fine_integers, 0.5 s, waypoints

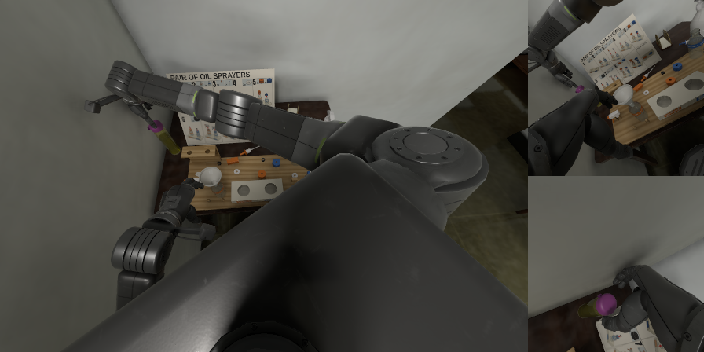R 667 32 960, -1 -1 -100, 99 13 -1, 65, tips 15 7 124, 24 87 125, 6 87 125, -10 41 66, -21 39 59. L 280 32 946, 12 -13 -99, -85 50 -16, 86, tips 15 4 124, 24 -98 125, 6 -97 126, -10 -40 66, -22 -39 59. Base. Head -36 64. Camera 42 -34 1452, 35 -26 -90, -59 -81 0
66718,3173,96031,20712,23618,-147,6517,1470,677,12416,2369,8683,12502,643,8706,12540,-952,4051,6636,-2119,3910,5938,28030,3204,94557,-15252,26898,-2591,8642,1521,398,12426,2394,-9758,12545,626,-9731,12563,-951,-4029,6635,-2162,-3935,5918,0,0,0,-6332,11242

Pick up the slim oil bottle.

66701,2511,92273,20768,23522,-67,6517,1471,658,12414,2367,8700,12502,592,8679,12538,-954,4054,6651,-2066,3867,5883,27840,2967,94607,-15249,26902,-2604,8588,1531,345,12426,2383,-9684,12535,620,-9685,12557,-952,-4032,6588,-2150,-3935,5921,-2,-5,-2,-6303,11227
